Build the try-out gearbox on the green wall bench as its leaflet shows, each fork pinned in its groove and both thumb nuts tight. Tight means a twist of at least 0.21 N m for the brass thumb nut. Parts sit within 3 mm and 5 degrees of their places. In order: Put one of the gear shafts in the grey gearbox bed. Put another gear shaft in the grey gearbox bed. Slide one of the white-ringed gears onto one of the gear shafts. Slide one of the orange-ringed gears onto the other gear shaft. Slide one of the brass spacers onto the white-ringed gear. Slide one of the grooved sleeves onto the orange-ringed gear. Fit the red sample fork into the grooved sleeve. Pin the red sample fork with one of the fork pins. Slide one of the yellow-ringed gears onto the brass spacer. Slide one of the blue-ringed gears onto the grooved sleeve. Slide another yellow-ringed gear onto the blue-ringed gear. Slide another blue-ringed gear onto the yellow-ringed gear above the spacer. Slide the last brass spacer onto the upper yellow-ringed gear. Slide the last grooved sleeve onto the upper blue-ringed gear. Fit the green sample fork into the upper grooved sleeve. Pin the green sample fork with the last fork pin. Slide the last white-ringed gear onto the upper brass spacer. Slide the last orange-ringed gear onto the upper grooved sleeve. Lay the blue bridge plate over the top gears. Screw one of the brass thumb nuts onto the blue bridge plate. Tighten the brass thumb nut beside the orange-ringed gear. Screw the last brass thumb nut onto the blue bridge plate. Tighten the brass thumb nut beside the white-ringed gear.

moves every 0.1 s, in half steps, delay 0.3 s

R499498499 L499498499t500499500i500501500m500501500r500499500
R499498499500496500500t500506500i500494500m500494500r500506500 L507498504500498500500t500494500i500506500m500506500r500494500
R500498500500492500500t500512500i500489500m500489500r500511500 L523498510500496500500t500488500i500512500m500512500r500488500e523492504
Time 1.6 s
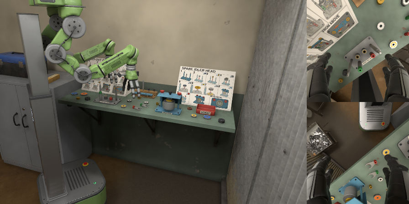C522 R470613571500600500447500585126t518426647i518574647m482574647r482426647e403578544 L423613643500600500553500415126t518574647i518426647m482426647r482574647e352574627

R503498503500484500500i500489500m500489500r500511500 L548496522500492500500t500488500i500512500m500512500r500488500
R507498504500476500500t500509499i500489499m500489499r500511499 L575494530501488499500t500491500i500511500m500511500r500489500
R510498504500470500500t500506500i500489500m500489500r500511500 L593494538501486499500t500494500i500511500m500511500r500489500
R510496504500466500500t500505500i500489500m500489500r500511500e506498503 L597492542501484499500t500495500i500511500m500511500r500489500e594476528
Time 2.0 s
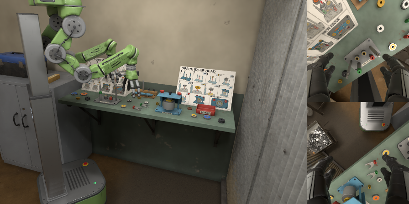C522 R470613571500600500443500582115t518435647i518565647m482565647r482435647e403577544 L427613644499600500555500416114t518565647i518435647m482435647r482565647e354573628

R509494502501466499500t500506500i500488500m500488500r500512500 L599492543500484497500t500495500i500511500m500511500r500489500
R507494504501466499500t500507500i500489500m500489500r500511500 L598490540500484497500t500494500i500511500m500511500r500489500
R507494504500464500500t500508500i500489500m500489500r500511500 L594492545501484496500t500493500i500511500m500511500r500489500
R509494502500466500500t500508500i500489500m500489500r500511500 L591496555501484496500t500492500i500511500m500511500r500489500
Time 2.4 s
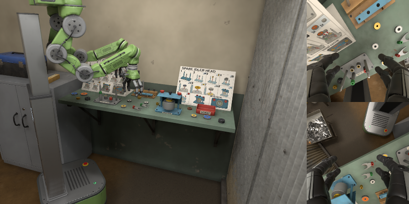C522 R473612572500600500424500564091t518444647i518551647m482551647r482449647e405576545 L450612654499600500565501424090t518556647i518449647m482449647r482551647e379568635

R509496502500466500500t500508500i500495500m500495500r500505500 L584504565501484496500t500491500i500512500m500512500r500488500
R507496504500466500500t500509500i500495500m500495500r500505500 L575512575501484496500t500491500i500512500m500512500r500488500
R507496504500466500500t500509500 L559516575501484496500t500491500i500512500m500512500r500488500
R507494504500466497500t500501500i500493499m500493499r500507499e501468501 L547514567501486496500t500490500i500512500m500512500r500488500e525488523
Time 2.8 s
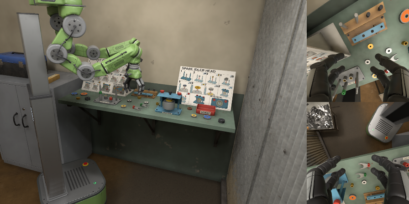C522 R475611573500600500409500542069t518454647i518539647m482539647r482461647e407574546 L470612665498600500573501432068t518547647i518462647m482462647r482538647e399562643

R507494504501466499500t500509499i500482497m500482497r500518497e504474501 L529512548501490496500t500488500i500512500m500512500r500488500e534484531
R506496503500466500500t500502500i500498500m500498500r500502500 L514512526t500488500i500506500m500506500r500494500e521486519
R504498501500470500500t500503500i500505501m500505501r500495501 L505510510t500487500i500506500m500506500r500494500e509498508
R501498501500476500500 L499506501t500493499i500502499m500502499r500498499e501504501
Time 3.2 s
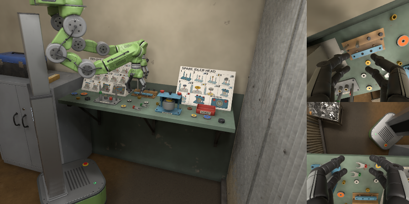C522 R477611574500600500401500517055t518460647i518532646m482532646r482468646e408569546 L482615679499600499580500440042t518534647i518476647m482476647r482524647e410555651

R501502501501484499500 L497502500t500493498i500513496m500513496r500487496
R503508500501492499500 Lt500497500i500501500m500501500r500499500
R501508501500496500500 Lt500497499i500504499m500504499r500496499
Lt500489497i500512496m500512496r500488496
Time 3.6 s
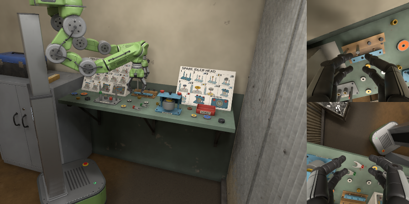C522 R478610575500600500400500499056t518464647i518535647m482535647r482465647e409569547 L482617680500600500580500440026t518523647i518481647m482481647r482519647e411555652

Lt500500501i500498501m500498501r500502501
Lt500500502i500494502m500494502r500506502
Lt500504502i500490503m500490503r500510503
hold
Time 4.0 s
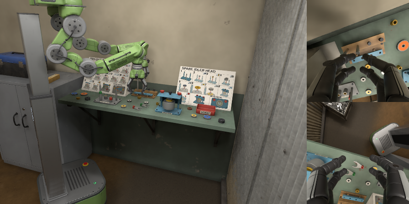C522 R479612575500600500400500496057t518464647i518536647m482536647r482464647e410569547 L482617681500600500580500440009t518515644i518490644m482490644r482510644e410556652

hold
R496498499 L496498499
hold
L496498499
L496498499
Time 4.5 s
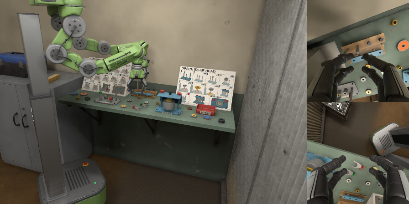C522 R479612575500600500400500496057t518464647i518536647m482536647r482464647e409569547 L482617681500600500580500440020t518518646i518482647m482482647r482518647e410556652

hold
L497500500
L497510500
L496520499
L496528499
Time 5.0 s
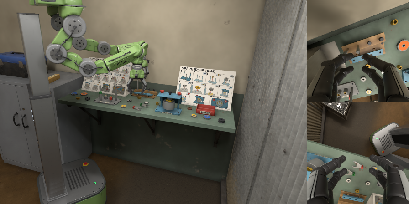C522 R479612575500600500400500496057t518464647i518536647m482536647r482464647e409569547 L482617680500600500580500440021t518518646i518482647m482482647r482518647e410556652

L497530500
L496524499
L496512499t500497500i500503500m500503500r500497500
L497504500t500495500i500505500m500505500r500495500
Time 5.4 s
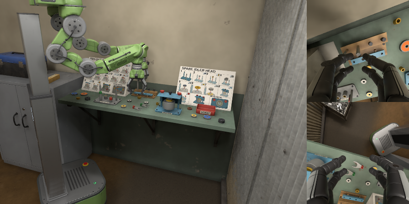C522 R479612575500600500400500496057t518464647i518536647m482536647r482464647e409569547 L482623680500600500580500440021t518518646i518482647m482482647r482518647e410557652

L497502500
Lt500495500i500505500m500505500r500495500
Lt500495500i500505500m500505500r500495500
Lt500495500i500505500m500505500r500495500
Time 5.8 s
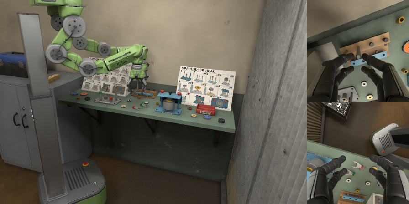C522 R479612575500600500400500496057t518464647i518536647m482536647r482464647e409569547 L482625680500600500580500440013t518514646i518485647m482485647r482515647e410558652

Lt500501500i500500499m500505500r500495500
Li500500499m500505500r500495500
Lm500505500r500495500
Lt500494498i500508498m500504498r500496498
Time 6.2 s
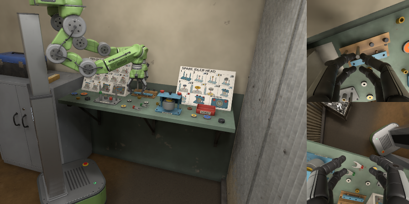C522 R479612575500600500400500496057t518464647i518536647m482536647r482464647e409569547 L482625681500600500580500440009t518512647i518487648m482491647r482510647e410558652

Lt500489496i500514495m500510494r500490494
L497496500t500486494i500519492m500515491r500485491
L497488500t500487495
L499478499m500513493r500487493
L497460497
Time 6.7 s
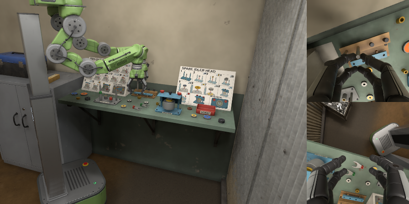C522 R479612575500600500400500496057t518464647i518536647m482536647r482464647e409569547 L482625681500600500580500440007t518511646i518488647m482494646r482506646e410558652

L493442496500498500500
R497498497 L478438486500492500500
L460446472501484501500
L435468455501474501500
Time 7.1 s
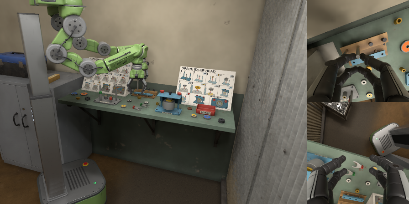C522 R479612575500600500400500496057t518464647i518536647m482536647r482464647e409569547 L482621680500600500580500440006t518511647i518489646m482495645r482505645e410557652

L419486443499466501500
L412498439499462501500
L413500438499462501500
L413500438499462504500
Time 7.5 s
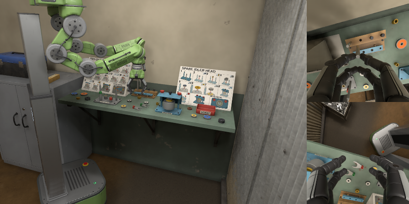C522 R479612575500600500400500496057t518464647i518536647m482536647r482464647e409569547 L472610673501600501588499453006t518511647i518489646m482495645r482505645e398564645

L415500439499462504500
L413502438497462503500
L413502438497462503500
L413500438499462504500
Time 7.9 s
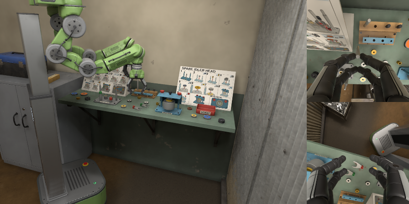C522 R479612575500600500400500496057t518464647i518536647m482536647r482464647e410569547 L453609660501600501598499480006t518511647i518489646m482495645r482505645e380572637

L412500439500464503500
L413500438499464501500
L418500442497464503500
L428502449499468504500
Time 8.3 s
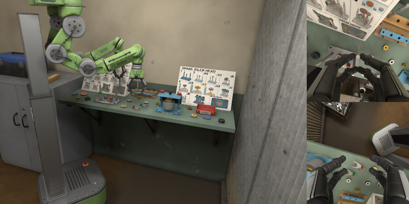C522 R479612575500600500400500496057t518464647i518536647m482536647r482464647e410569547 L437609649501600501600499504006t518511647i518489646m482495645r482505645e366575631

L444506460499474504500
L468514479499486501500
L488516492499496501500
L497512497
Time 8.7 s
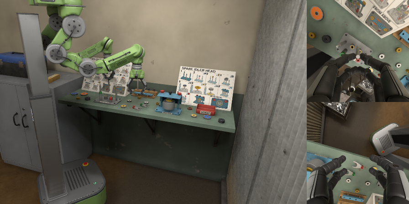C522 R478612575500600500400500496057t518464647i518536647m482536647r482464647e410569547 L420609636501600501595499530006t518511647i518489646m482495645r482505645e348575626

hold
L496502499
L496500499
hold
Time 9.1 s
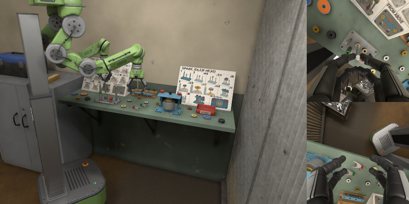C522 R479612575500600500400500496057t518464647i518536647m482536647r482464647e410569547 L416612633500600500593500536006t518511647i518489646m482495645r482505645e344577626

hold
hold
hold
hold
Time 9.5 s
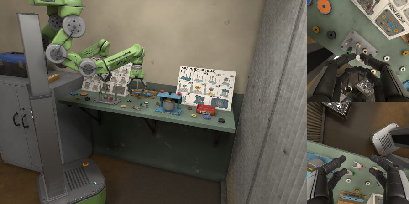C522 R479612575500600500400500496057t518464647i518536647m482536647r482464647e410569547 L416613633500600500593500536006t518511647i518489646m482495645r482505645e344577626

L500500500
hold
hold
L497500497
L498512496
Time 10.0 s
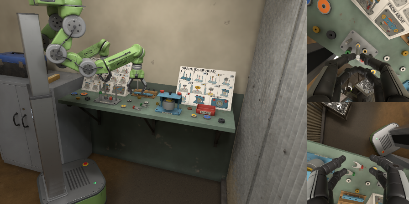C522 R479612575500600500400500496057t518464647i518536647m482536647r482464647e410569547 L416613634500600500593500536006t518511647i518489646m482495645r482505645e345578626

L501522496503500500500e497512500
L500522497e496506499
L500518497e494506500
L499516499e496506499
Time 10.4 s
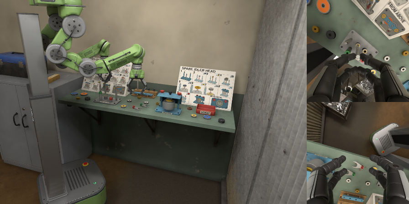C522 R479612575500600500400500496057t518464647i518536647m482536647r482464647e410569547 L416615633500600500593500536006t518511647i518489646m482495645r482505645e344579626

L499512499e496504499
hold
hold
hold
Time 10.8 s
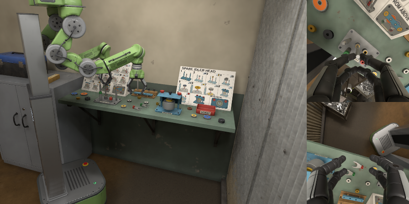C522 R479612575500600500400500496057t518464647i518536647m482536647r482464647e410569547 L416619633500600501593500536006t518511647i518489646m482495645r482505645e344580626

L497508500
L497516500
L499518499e494504500
L499518499e493498499
